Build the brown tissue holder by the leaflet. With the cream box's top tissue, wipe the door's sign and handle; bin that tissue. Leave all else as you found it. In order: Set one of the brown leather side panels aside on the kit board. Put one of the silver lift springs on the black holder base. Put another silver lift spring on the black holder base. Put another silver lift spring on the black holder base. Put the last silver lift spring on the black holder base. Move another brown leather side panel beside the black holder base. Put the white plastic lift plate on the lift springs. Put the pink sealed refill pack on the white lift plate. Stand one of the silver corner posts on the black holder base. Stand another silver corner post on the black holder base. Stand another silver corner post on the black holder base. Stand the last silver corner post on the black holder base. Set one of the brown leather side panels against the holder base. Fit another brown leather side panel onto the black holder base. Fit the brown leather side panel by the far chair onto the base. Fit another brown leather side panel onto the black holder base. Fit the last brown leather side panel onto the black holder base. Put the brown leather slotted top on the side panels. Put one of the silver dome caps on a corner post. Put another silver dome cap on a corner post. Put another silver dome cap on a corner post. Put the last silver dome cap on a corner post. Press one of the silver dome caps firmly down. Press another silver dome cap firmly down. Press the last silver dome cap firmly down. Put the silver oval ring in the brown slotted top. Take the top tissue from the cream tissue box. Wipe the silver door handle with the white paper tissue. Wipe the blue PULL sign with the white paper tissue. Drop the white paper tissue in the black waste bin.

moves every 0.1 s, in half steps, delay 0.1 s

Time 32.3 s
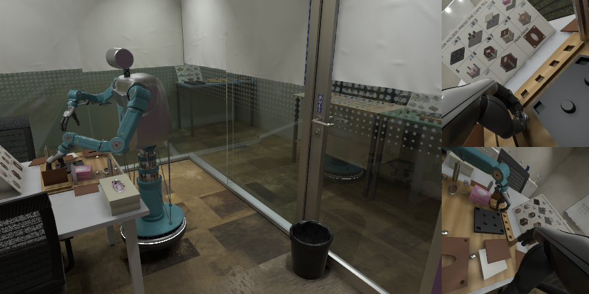C520 R253645753500600500473500404096t515480619i521613620m504614621e281616841 L268685658500600500590500543016t515469624i523440625m507437625e362646657

L497476516i499505499
L492468538500498500500
L488476565500494500500t501489497m499506498e473494516
L487484583500492500500e465494524
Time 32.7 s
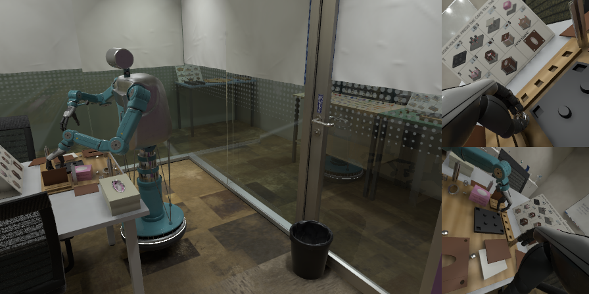C520 R253645753500600500473500404096t515480619i521613620m504614621e281616841 L267680664500600500590500544016t516469624i524440625m507436625e359645659

L485486589500494500500
L485486589500494500500
L485486585500494498500
L488492573500494498500
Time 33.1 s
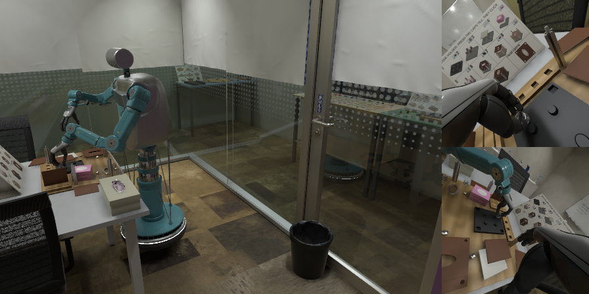C520 R253645753500600500473500404096t515480619i521613620m504614621e281616841 L264677682500600500588500548016t516469624i523440625m506437625e351645669

L491500557500496500500
L494504534
L497502516
hold
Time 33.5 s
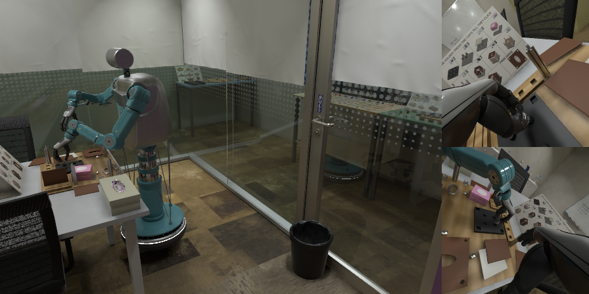C520 R253645753500600500473500404096t515480619i521613620m504614621e281616841 L262677693500600500586500550016t516469624i523440625m506437625e348645675

hold
hold
L502508498
L502516498
L500518500500498500500
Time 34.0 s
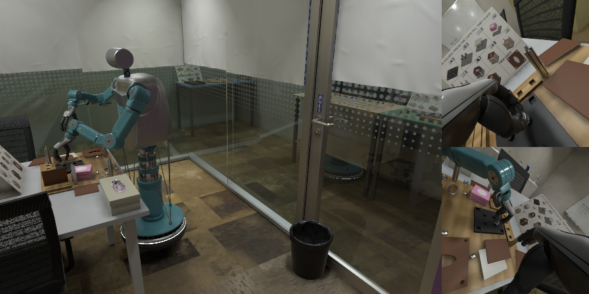C520 R253645753500600500473500404096t515480619i521613620m504614621e281616841 L262678693500600500586500550016t516469624i523440625m506437625e349645675

L500516500
L500510500
hold
hold
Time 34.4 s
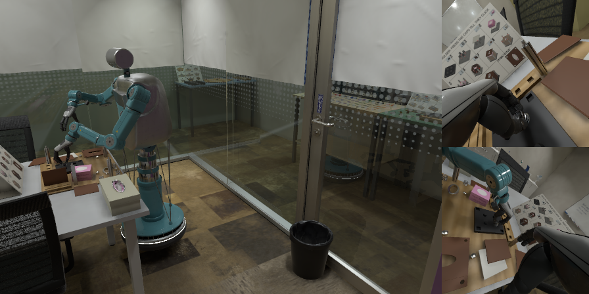C520 R253645753500600500473500404096t515480619i521613620m504614621e281616841 L262681693500600500586500551016t516469624i523440625m506437625e349646676

Lt500492498i499504499m500504499
Lt500497499i500501499m500502499
Lt500501500i500499500m500499500
Lt500501500i500499500m500499500
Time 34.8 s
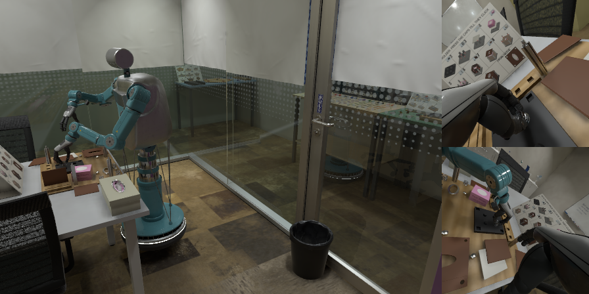C520 R253645753500600500473500404096t515480619i521613620m504614621e281616841 L262681693500600500586500551017t516470624i524439625m506436625e349646676

Lt500502500i500498500m500498500
Lt500502500i500498500m500498500
Lt500506500i500492500m500494500
Lt500506500i500491500
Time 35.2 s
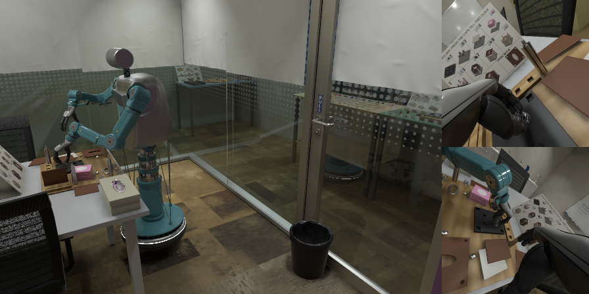C520 R253645753500600500473500404096t515480619i521613620m504614621e281616841 L262681693500600500586500551024t516473624i524436625m506433625e349646676

hold
hold
hold
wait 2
L506474498500502500500t500502500i500498500m500498500
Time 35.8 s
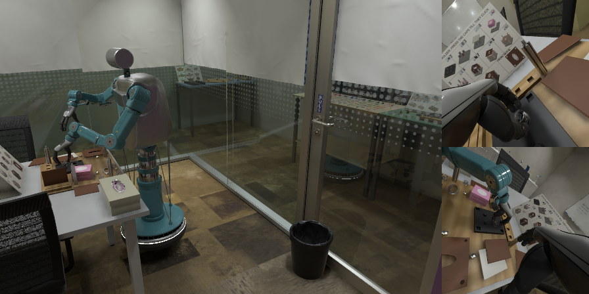C520 R253645753500600500473500404096t515480619i521613620m504614621e281616841 L262681693500600500586500551033t516477624i524429625m506429625e349646676

L514452491500508500500
L539452474500520500500e527502448
L566470458500534500500
L583484447500542500500
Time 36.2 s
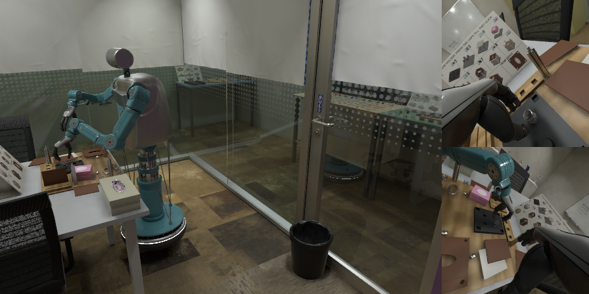C520 R253645753500600499473500404096t515480619i521613620m504614621e281616841 L268673689500600500591500542037t515479624i524427625m506427625e355647666

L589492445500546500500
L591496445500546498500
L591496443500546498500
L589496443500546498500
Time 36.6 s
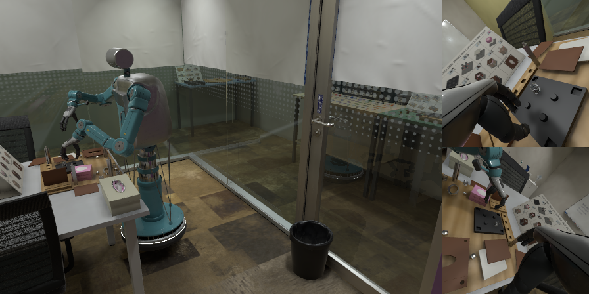C520 R253645753500600499473500404096t515480619i521613620m504614621e281616841 L284671679499600500599501514037t515479624i524427625m506427625e371646652

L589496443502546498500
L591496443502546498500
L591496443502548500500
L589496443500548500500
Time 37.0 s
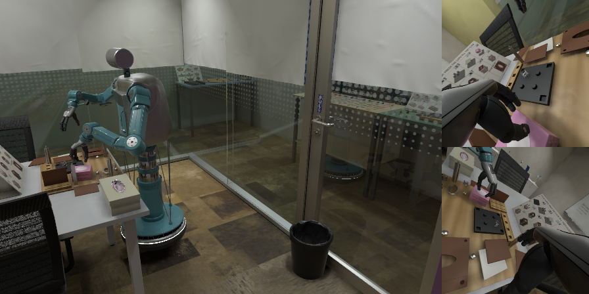C520 R253645753500600499473500404096t515480619i521613620m504614621e281616842 L305670666500600500597500476037t515479624i524427625m506427625e398632632

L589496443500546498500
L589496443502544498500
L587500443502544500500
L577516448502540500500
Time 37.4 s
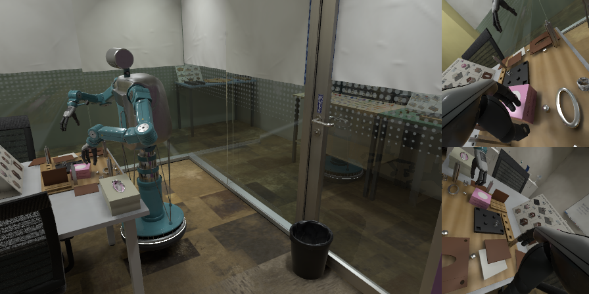C520 R253645753500600499473500404096t515480619i521613620m504614621e281616842 L324669654500600500584500445037t515479624i524427625m506427625e414610623

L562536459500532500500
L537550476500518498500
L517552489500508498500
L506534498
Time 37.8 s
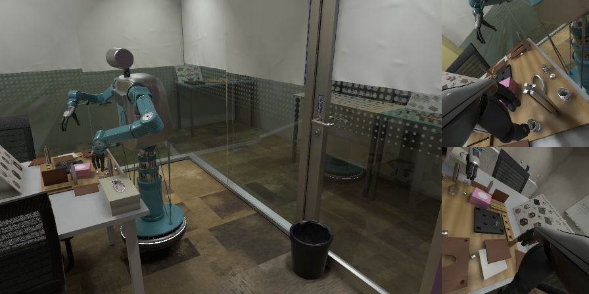C520 R253645753500600500473500404096t515480619i521613620m504614621e281616841 L335676647500600500572500430037t515479624i524427625m506427625e417606623

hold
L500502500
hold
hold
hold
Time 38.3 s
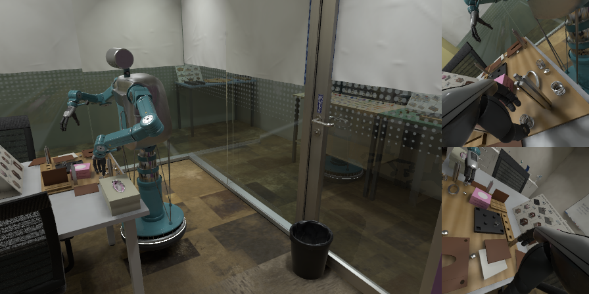C520 R253645753500600500473500404096t515480619i521613620m504614621e281616841 L336679647500600500571500430037t515479624i524427625m506427625e417607623

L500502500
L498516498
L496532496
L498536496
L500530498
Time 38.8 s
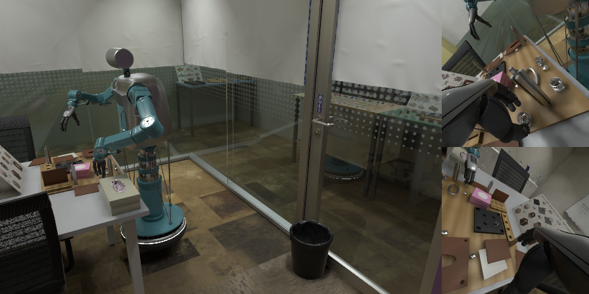C520 R253645753500600500473500404096t515480619i521613620m504614621e281616841 L335684646500600500571500430037t515479624i524427625m506427625e417610624

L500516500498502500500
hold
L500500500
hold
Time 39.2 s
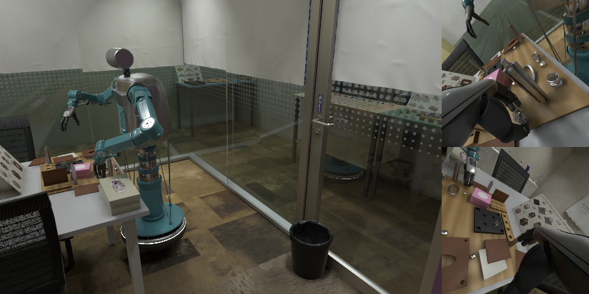C520 R253645753500600500473500404096t515480619i521613620m504614621e281616841 L335687646500600500571500429037t515479624i524427625m506427625e416613625

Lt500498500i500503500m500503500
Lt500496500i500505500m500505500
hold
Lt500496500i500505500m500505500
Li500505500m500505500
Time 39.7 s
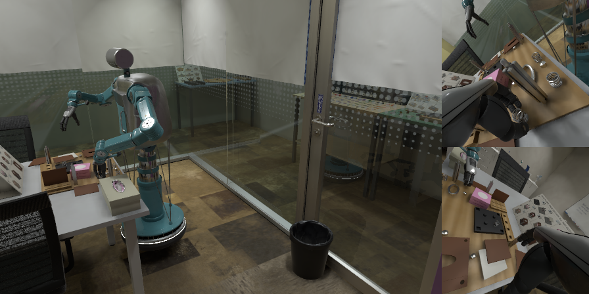C520 R253645753500600500473500404096t515480619i521613620m504614621e281616841 L335687646500600499571499429029t516476624i524431625m506432625e416613625

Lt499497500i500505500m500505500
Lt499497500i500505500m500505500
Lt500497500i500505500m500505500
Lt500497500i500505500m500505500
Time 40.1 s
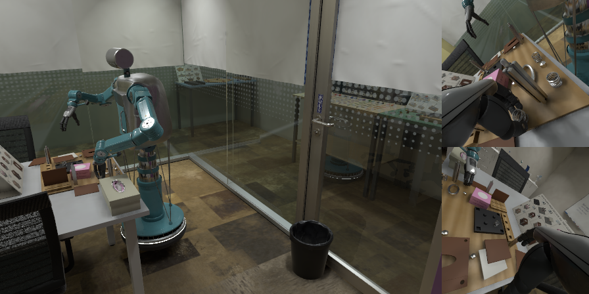C520 R253645753500600500473500404096t515480619i521613620m504614621e281616841 L335687646500600499571499429020t515473624i524438626m506438626e416613625

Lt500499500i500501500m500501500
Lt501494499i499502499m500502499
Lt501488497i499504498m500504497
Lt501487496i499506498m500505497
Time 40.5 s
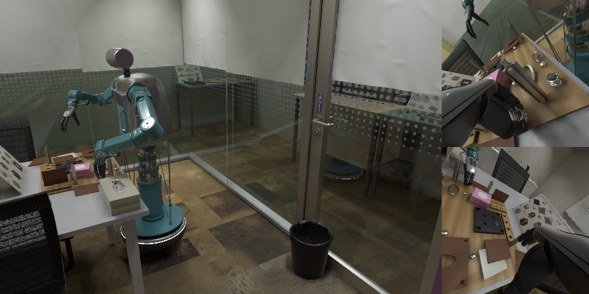C520 R253645753500600500473500404096t515480619i521613620m504614621e281616841 L335687646500600499571499429018t515472624i524438625m506439625e416613625

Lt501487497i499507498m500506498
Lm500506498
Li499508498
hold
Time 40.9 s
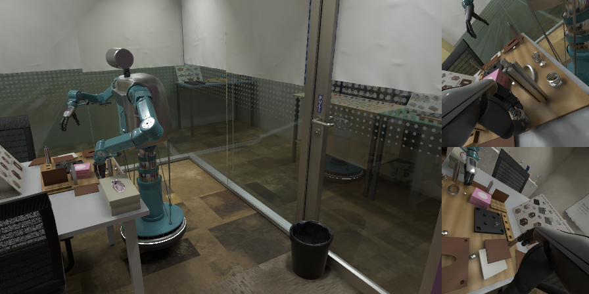C520 R253645753500600500473500404096t515480619i521613620m504614621e281616841 L335687646500600499571499429017t515471624i524439625m506440625e416613625

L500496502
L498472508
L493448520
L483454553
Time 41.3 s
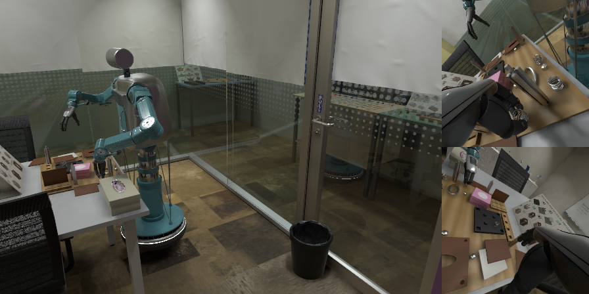C520 R253645753500600500473500404096t515480619i521613620m504614621e281616841 L335683647500600499571499429017t515471624i524439626m506440625e416611625

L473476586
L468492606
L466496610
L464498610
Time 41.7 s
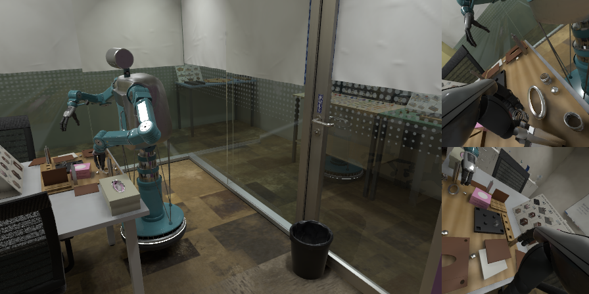C520 R253645753500600500473500404096t515480619i521613620m504614621e281616841 L329678666500600499571499429016t515471624i524439626m506440625e412617626

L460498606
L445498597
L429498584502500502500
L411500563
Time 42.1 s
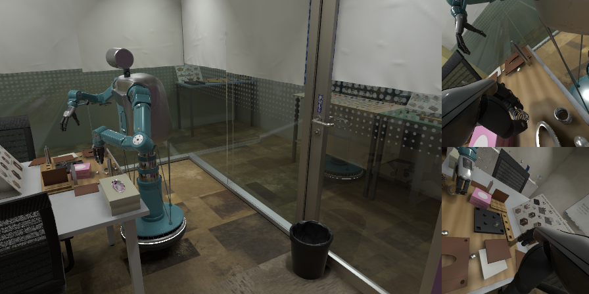C520 R253645753500600500473500404096t515480619i521613620m504614621e281616841 L317678689500600500571500429016t515471624i524439626m506440625e395638637

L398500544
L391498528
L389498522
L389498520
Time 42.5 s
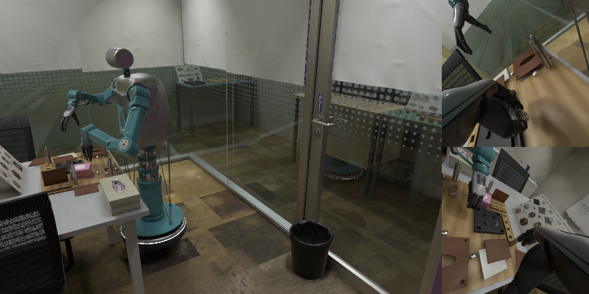C520 R253645753500600500473500404096t515480619i521613620m504614621e281616841 L294678697500600500571500429016t515471624i524439626m506440625e372643646

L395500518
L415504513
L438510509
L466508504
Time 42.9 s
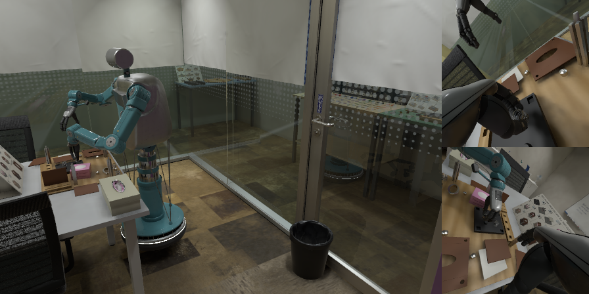C520 R253645753500600500473500404096t515480619i521613620m504614621e281616841 L276679700500600500571500429016t515471624i524439626m506440625e356641654

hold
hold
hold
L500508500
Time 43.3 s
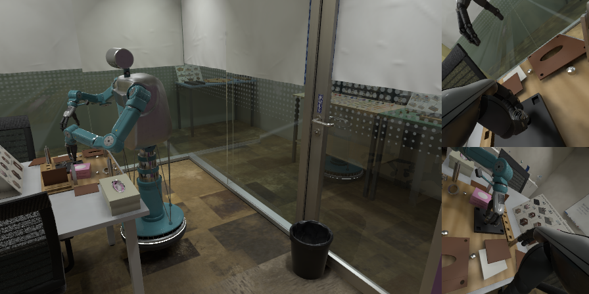C520 R253645753500600500473500404096t515480619i521613620m504614621e281616841 L274679700500600500571500429016t515471624i524439626m506440625e355641654

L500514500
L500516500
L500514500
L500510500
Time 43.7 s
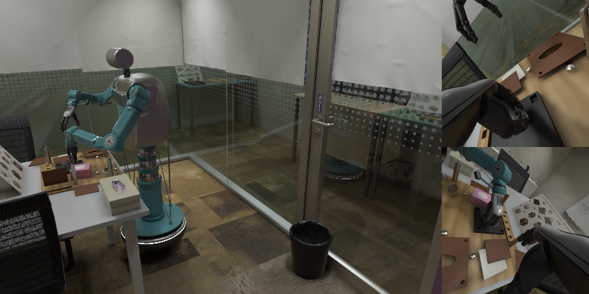C520 R253645753500600500473500404096t515480619i521613620m504614621e281616841 L274682700500600500571500429016t515471624i524439626m506440625e355641655

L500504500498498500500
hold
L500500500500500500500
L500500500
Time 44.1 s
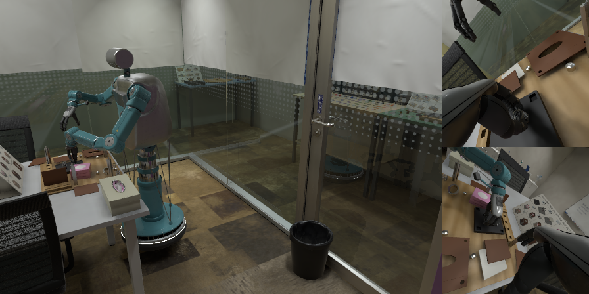C520 R253645753500600500473500404096t515480619i521613620m504614621e281616841 L274683700500600500571500430016t515471624i524439626m506440625e355642655

hold
Lt501490497i499505498m500504498
Lt500497499i500502499m500501499
Lt500501500i500499500m500499500
Lt500501500i500499500m500499500
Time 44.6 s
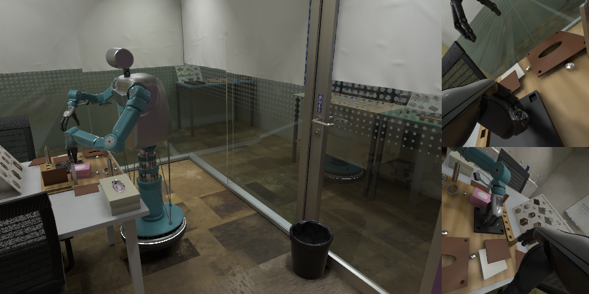C520 R253645753500600500473500404096t515480619i521613620m504614621e281616841 L274683700500600500571500430018t515472624i524438625m506439625e355642655

Lt500502500i500498500m500498500
Lt500502500i500497500m500497500
Lt500505500i500493500m500493500
Lt500505500i500492500m500491500
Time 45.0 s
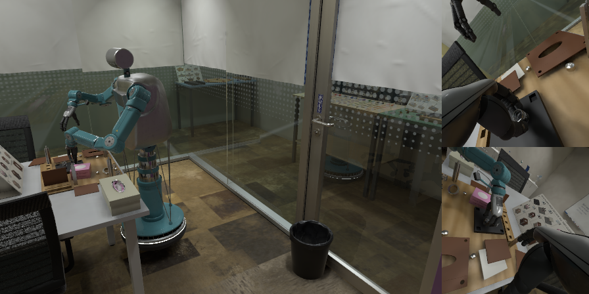C520 R253645753500600500473500404096t515480619i521613620m504614621e281616841 L274683700500600500571500430025t515475624i524434626m506435625e355642655

Lt500503500
hold
Li499499500m500499500
hold
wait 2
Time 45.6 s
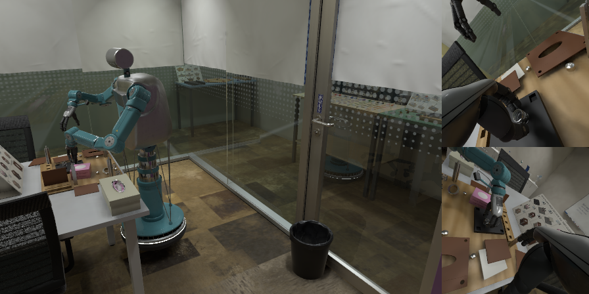C520 R253645753500600500473500404096t515480619i521613620m504614621e281616841 L274683700500600500571500430034t515478624i523428625m506428625e355642655

L506474502t501497500i500501500m500501500
L520450501t501493499i500503499m500503499
L552456501t500498500i500501500m500501500
L586478503t500501500
